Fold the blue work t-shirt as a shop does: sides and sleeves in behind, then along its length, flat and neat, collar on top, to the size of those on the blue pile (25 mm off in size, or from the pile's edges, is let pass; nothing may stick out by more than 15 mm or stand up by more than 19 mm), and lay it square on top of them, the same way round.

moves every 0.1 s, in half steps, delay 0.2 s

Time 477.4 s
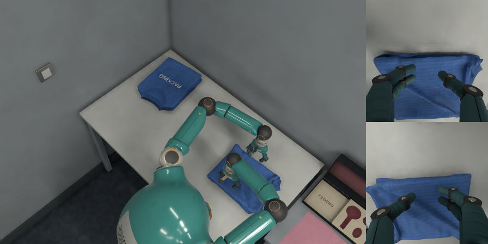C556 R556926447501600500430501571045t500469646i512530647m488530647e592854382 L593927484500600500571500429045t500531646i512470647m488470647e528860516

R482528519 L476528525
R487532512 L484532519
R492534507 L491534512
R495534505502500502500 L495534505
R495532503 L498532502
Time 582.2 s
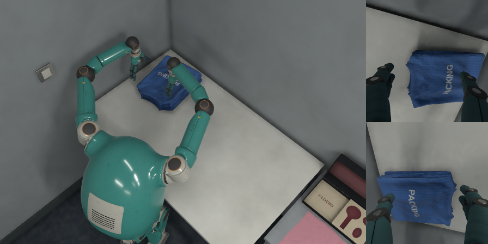C556 R487905586502598520440518422126t500425645i512573646m488573646e524857510 L434905616508599511558486580126t500576645i512426647m488425647e373856562

R488500489502510500500
R481500484504516501500
R476500478504520501500
R471500473506524501500
R468502470506528501500
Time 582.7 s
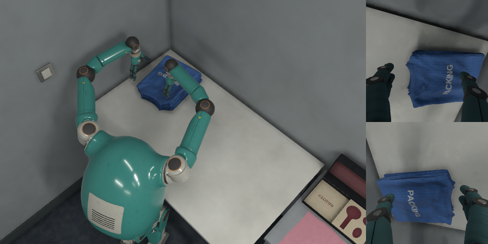C556 R484905583504598522433519428126t500425645i512573646m488573646e524857510 L434905616508599511558486580126t500576645i512426647m488425647e373856562

R466502470506530501500
R465502472506530501500
R467502472506530501500
R467504474506530501500
R469504475505530503500e485490505
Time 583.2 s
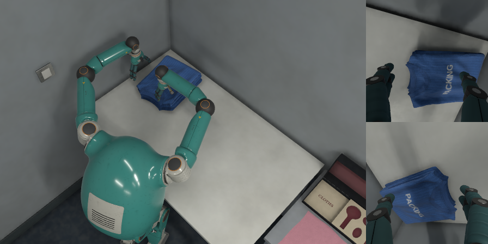C556 R475905575510596526416522450126t500425646i512573646m488573646e525855510 L434905616508599511558486580126t500576645i512426647m488425647e373856562

R469504475505530503500e485486503
R471504475506528501500e480490506
R470504477504528501500
R470504479506530501500
R472506480506530501500
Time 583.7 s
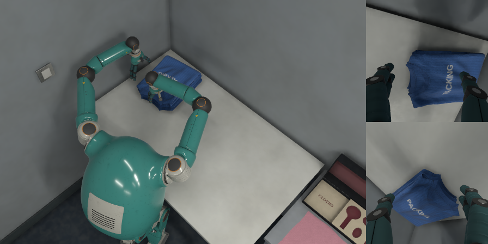C556 R468906569515595528406522474126t500425646i512573646m488573646e520853511 L434905616508599511558486580126t500576645i512426647m488425647e373856562

R472506480510528502500
R471510483514526503500
R468514487518524504500
R465520490520522504500
R461526491520522502500
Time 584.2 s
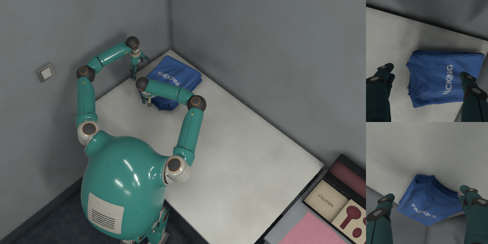C556 R460908564521593531402522503126t500425646i512573646m488573646e514853513 L434905616508599511558486580126t500576645i512426647m488425647e373856562

R460530495518522502500
R457534501518522502500
R456538505520524504500
R456542507520524504500
R453544508520522502500
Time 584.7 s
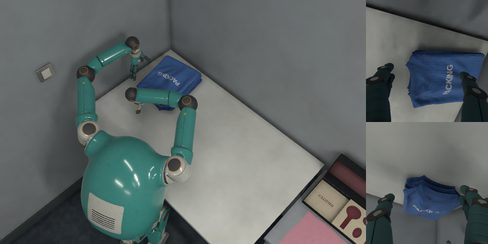C556 R449915562527587542405517527126t500425646i512573646m488573646e504856516 L434905616508599511558486580126t500576645i512426647m488425647e373856562

R452546512520522502500e434528504
R452548514520522502500e431528499
R456544513518520502500
R463538510516516503500
R474530509512512503500
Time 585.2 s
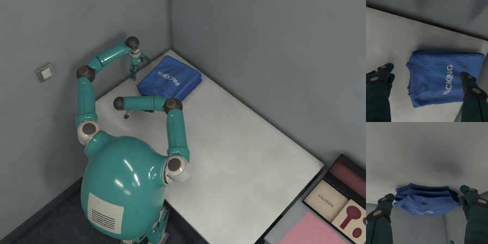C556 R435929566536578551415506552126t500425646i512573646m488573646e486865517 L434905616508599511558486580126t500576645i512426647m488425647e373856562

R480520508508508502500
R489510504506504501500
hold
hold
hold
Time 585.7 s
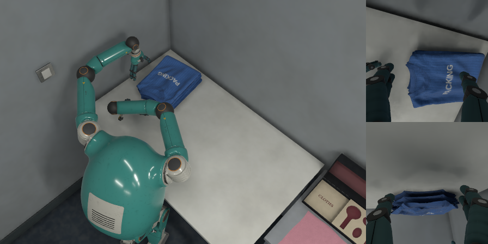C556 R430935568540574554420500560126t500425646i512573646m488573646e475871516 L434905616508599511558486580126t500576645i512426647m488425647e373856562

L507500508502500498500
L513500515505500497500
L520500523507500495500
L527502528510500492500
L529502535512500490500
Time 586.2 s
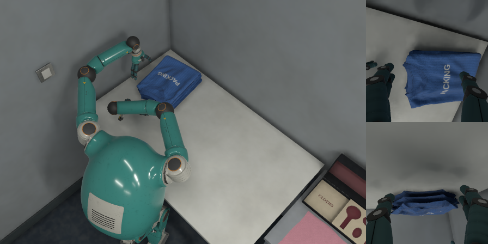C556 R430935568540574554420500560126t500425646i512573646m488573646e475871516 L436905618510599514558483580126t500575645i512426647m488425647e374856562

L531504537515500489500
L533504538515500489500
L533504536517500489500
L532506533517500489500
L528506533515500489500
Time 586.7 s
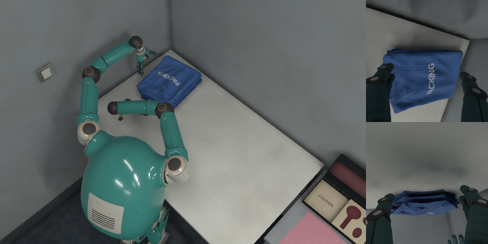C556 R430935568540574554420500560126t500425646i512573646m488573646e475871516 L445905628519595526556468577126t500575645i512426647m488425647e379858563

L528506531515500487500
L527508528517500487500
L525510528517500489500
L523510526515500489500
L522512523515500489500
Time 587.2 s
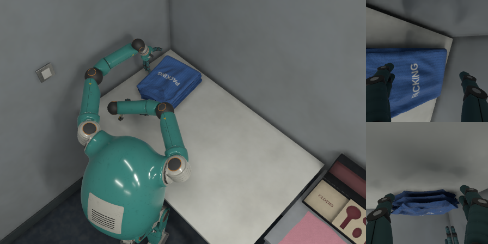C556 R430935568540574554420500560126t500425646i512573646m488573646e475871516 L453907637529587539552451570126t500575645i512426647m488426647e382862564

L522512523517502489500
L520512521517500489500
L520516519515500489500
L519524518512500490500
L519532518510500494500
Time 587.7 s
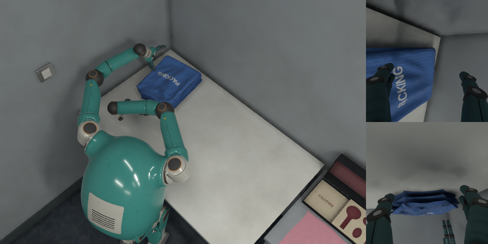C556 R430935568540574554420500560126t500425646i512573646m488573646e475871516 L459910644538577551546436562126t500575645i512426647m488426647e382866564

L512536513507500495500
L507534506505500495500
L500526502e498508502
L497516503
L497506503
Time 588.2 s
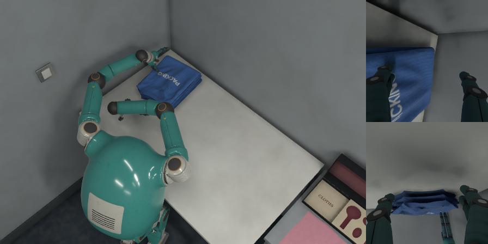C556 R430935568540574554420500560126t500425646i512573646m488573646e475871516 L463919647542571556543430557126t500575645i512426647m488426647e383872565

L500502500
hold
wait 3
L498500502
L495500503
L493502505
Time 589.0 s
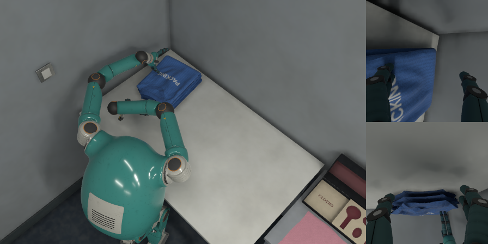C556 R430935568540574554420500560126t500425646i512573646m488573646e475871516 L462920647542571556542430557126t500575645i512426647m488426647e383873565

L493502505
L493500505502500500500
L495500505
L495502505
L495500503
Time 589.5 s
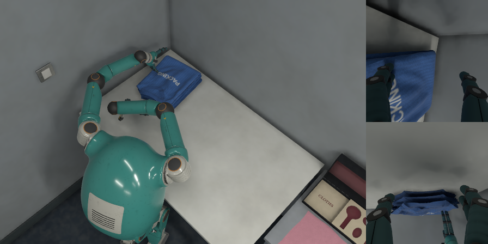C556 R430935568540574554420500560126t500425646i512573646m488573646e475871516 L461920649542571557542429557126t500575645i512426647m488426647e382873565

hold
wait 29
L500502502
hold
L500504500
hold
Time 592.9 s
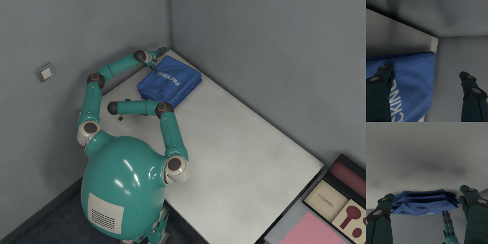C556 R430935568540574554420500560126t500425646i512573646m488573646e475871516 L460920649542571557542429557126t500575645i512426647m488426647e382873565

hold
L500502500
hold
L500504500i500500499
hold
L498502502
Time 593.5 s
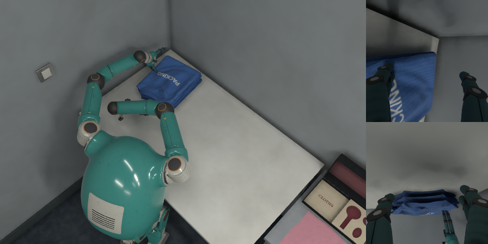C556 R430935568540574554420500560126t500425646i512573646m488573646e475871516 L460921649542571557542429557126t500575645i512426647m488426647e382873565

L495502503
L495502503
L497502503i500499500
L497502503
L498502502
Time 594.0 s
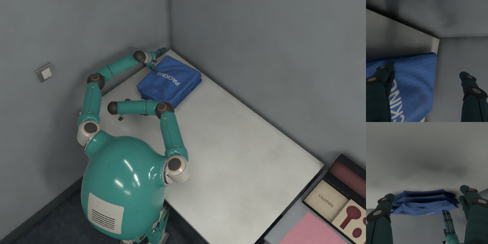C556 R430935568540574554420500560126t500425646i512573646m488573646e475871516 L459922650542571557542429557126t500576645i512427646m488426647e382874565

L498502502i500499500m500501499
L498502502
L498502502m500500499
L498502502
Lm500499500
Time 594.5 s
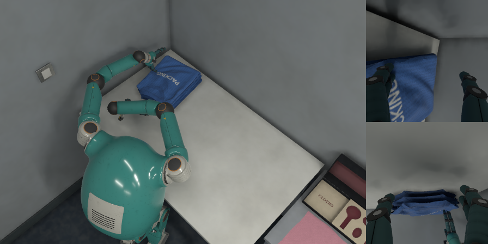C556 R430935568540574554420500560126t500425646i512573646m488573646e475871516 L459922650542571557542429557126t500576645i512426647m488427647e382874565

hold
Lm500499500
L500502502
Lm500499500
hold
L500500500m500499500
hold
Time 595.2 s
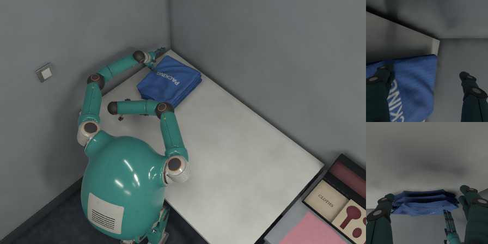C556 R430935568540574554420500560126t500425646i512573646m488573646e475871516 L458922651542571557542429557126t500576645i512426647m488426647e382874565

hold
Li500501500
hold
hold
hold
Li500499500
hold
hold
hold
hold
hold
hold
Lm500498499
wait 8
L500496500m500499499
L500492500
L500486498
L502480498m500499500
L502476498m500500501
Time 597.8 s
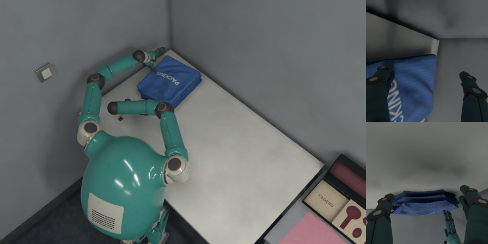C556 R430935568540574554420500560126t500425646i512573646m488573646e475871516 L458921651542571557542429557126t500576645i512426647m488426646e382874565

L502474498m500501501
L502472498
L503472497498500500500
L501474494
L502474492
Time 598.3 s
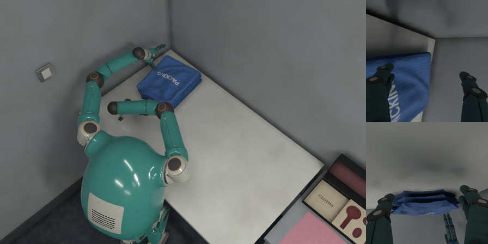C556 R430935568540574554420500560126t500425646i512573646m488573646e475871516 L459914650542571557542429557126t500576645i512426647m488426647e382871565

L505474489498500502500
L507476487
L505480485498500502500
L503484486
L503488488
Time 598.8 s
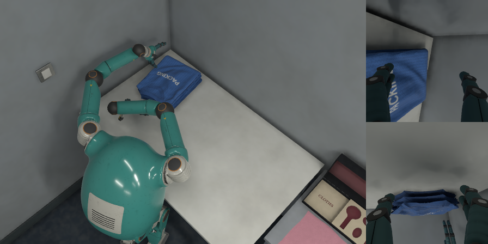C556 R430935568540574554420500560126t500425646i512573646m488573646e475871516 L460908647541572556543431558126t500576645i512426647m488426647e381867564

L502492492
L501496496500500502500
hold
hold
hold
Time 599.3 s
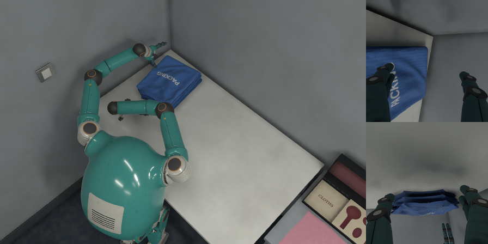C556 R430935568540574554420500560126t500425646i512573646m488573646e475871516 L460905645540573555544432559126t500576645i512426647m488426647e380865564

L510500494
L519500488
L531500480500500498500
L540500476
L547502471
L548504469
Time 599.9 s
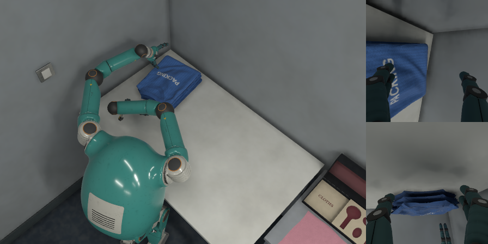C556 R430935568540574554420500560126t500425646i512573646m488573646e475871516 L464905642541573555543431559126t500576645i512426647m488426647e382865564

L545504471502500498500
L542506474
L540508478
L537508481
L530508486
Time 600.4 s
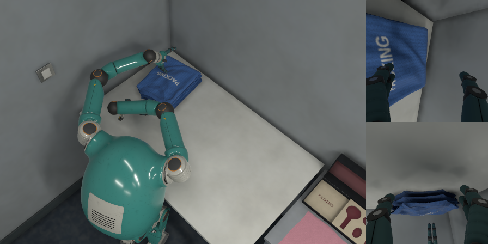C556 R430935568540574554420500560126t500425646i512573646m488573646e475871516 L477906635542572556542430558126t500576645i512426647m488426647e388865564

L525510487502500498500
L523516491
L520524494
L515532497
L511538498e511512498
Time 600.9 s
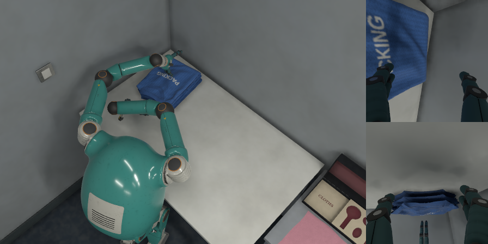C556 R430935568540574554420500560126t500425646i512573646m488573646e475871516 L485909631542571557542429557126t500576645i512426647m488426647e394866564

L506532499
L504520499
R500502500 L500514500
L500504502
hold
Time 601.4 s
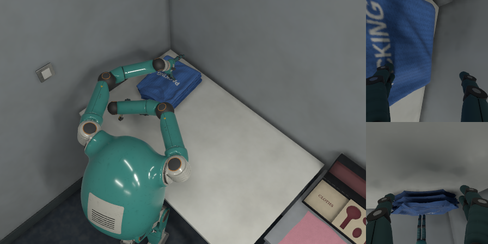C556 R430935568540574554420500560126t500425646i512573646m488573646e475871516 L488917630542571557542429557126t500575645i512426647m488426647e397870564

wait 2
L500500500
L500502500
L500504500
L500506500
hold
L500504500
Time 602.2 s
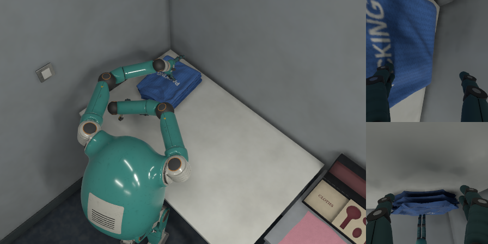C556 R430935568540574554420500560126t500425646i512573646m488573646e475871516 L488918630542571557542429557126t500575645i512426647m488426647e397870564

L500504500
L500504500
L500504500
L500504500
L500504500
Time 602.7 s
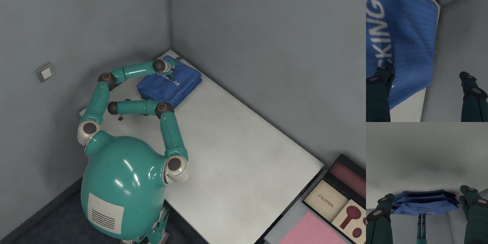C556 R430935568540574554420500560126t500425646i512573646m488573646e475871516 L488919630542571557542429557126t500575645i512426647m488426647e397871564

L500504500
L500504500
L500504500
hold
hold
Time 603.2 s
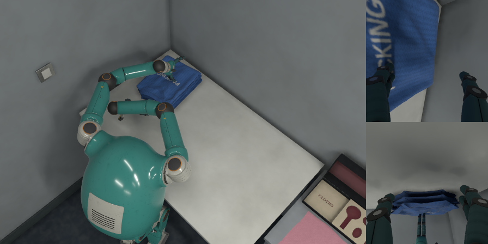C556 R430935568540574554420500560126t500425646i512573646m488573646e475871516 L488920630542571557542429557126t500575645i512426647m488426647e397871564

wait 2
L500494500
L500486500
L500476500
L500470500
L500466500
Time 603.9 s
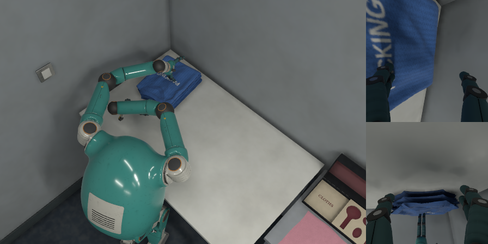C556 R430935568540574554420500560126t500425646i512573646m488573646e475871516 L488919630542571557542429557126t500575645i512426647m488426647e397871564

L498462500498500502500
L494462499495500503500
L488464499493500505500
L480466498492500507500
L474466496492500507500
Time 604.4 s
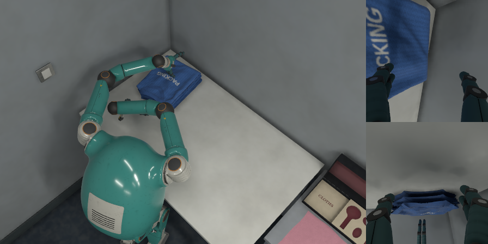C556 R430935568540574554420500560126t500425646i512573646m488573646e475871516 L487910630541572555543431558126t500575645i512426647m488426647e397866564

L470472496493500505500
L472476496495500503500
L478484497495500503500
L484490499
L492496498498500502500
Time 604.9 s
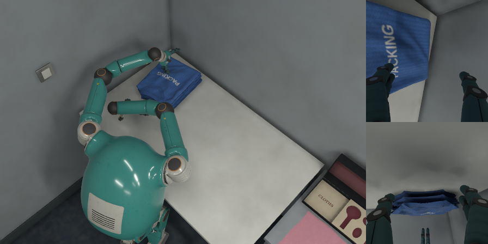C556 R430935568540574554420500560126t500425646i512573646m488573646e475871516 L480901629538577551546437562126t500575645i512426647m488426647e393861564

hold
L500498500
hold
hold
hold
R505494497498500502500 L495498497500500502500
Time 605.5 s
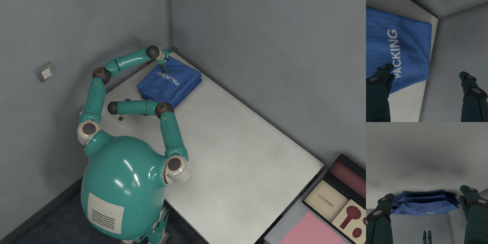C556 R430935568540574554420500560126t500425646i512573646m488573646e475871516 L478900629537579549547439564126t500575645i512426647m488426647e392860563

R508486493495500503500 L487496493497500503500
R512478490493500503500 L478490489495500505500
R517472489493500505500 L470488485490500506500
R521464486490500506500 L463484482489500506500
R524460483490500508500 L461484481490502508500
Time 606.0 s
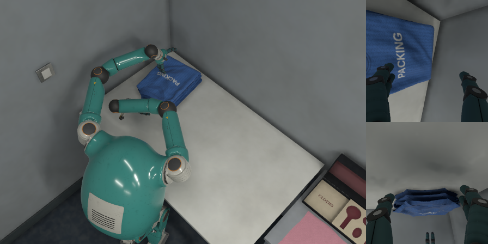C556 R432931566538577551420500559126t500425646i512573646m488573646e478869517 L474898627535581547548442565126t500575645i512426647m488426647e390859563

R524458483490500508500 L459484481490502510500
R524458483488500508500 L458484478488500510500
R524458483488500508500 L457482480488500508500
R524460483488502508500 L457482480488500508500
R525460481488502508500e538476496 L457484480488500510500
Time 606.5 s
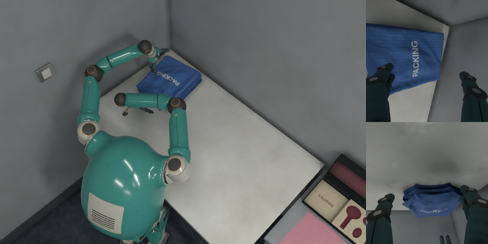C556 R438920561532584544419500559126t500425646i512573646m488573646e490863517 L463894621528588538553453571126t500575645i512426647m488426647e383855563

R525458481488500508500e538472494 L459484481488500510500
R524458483488500508500 L459482481488500510500
R524458485490500508500 L457482480488500510500
R524460483490500506500e531470490 L457484480488500510500
R524460483489500506500e530458486 L460484479488500508500e485482495
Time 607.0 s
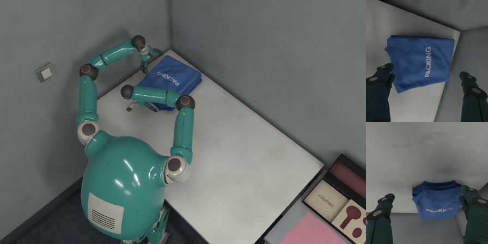C556 R445909556525591534419500559126t500425646i512573646m488573646e501857516 L451889615521594528556465575126t500575645i512426647m488426647e378851562

R522462484489502506500e527468488 L463484482490500508500
R517468487490502506500e524482491 L468486485492500507500
R514480491493500505500 L476496489492500507500
R510482494495500503500 L483492494495500503500
R505492497498500502500 L491496496
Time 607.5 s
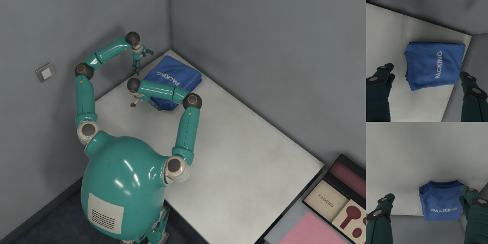C556 R450899551519595526420500560126t500425646i512573646m488573646e509849513 L441886610514597519558477578126t500575645i512426647m488426647e373848560

hold
R500500500 L500500500
hold
hold
hold
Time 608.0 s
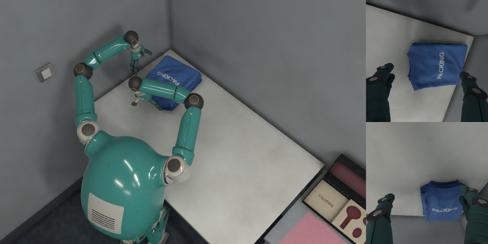C556 R451897551518595524420500559126t500425646i512573646m488573646e511849513 L439885609513598517558478578126t500575645i512426647m488426647e372847560

hold
hold
hold
hold
hold
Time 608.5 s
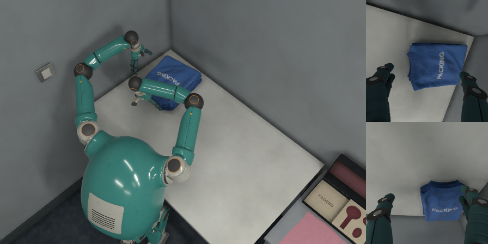C556 R451897551519595524420500559126t500425646i512573646m488573646e511849513 L439885610513598517558478578126t500575645i512426647m488426647e372847560

done
